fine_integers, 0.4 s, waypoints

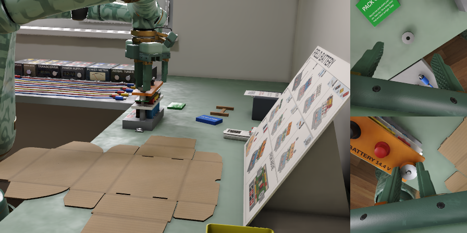R 499 -21 126, 0 0 -100, 38 -92 0, 25. L 592 239 93, 0 -1 -100, -98 -20 0, 78. Base. Camera 240 -1140 352, 29 92 -26, 96 -29 3
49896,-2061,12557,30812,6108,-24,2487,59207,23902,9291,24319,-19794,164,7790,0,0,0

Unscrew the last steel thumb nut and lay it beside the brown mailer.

49873,-2085,12573,31402,-869,-38,4136,59201,23897,9322,24321,-19795,165,7791,1,5,0
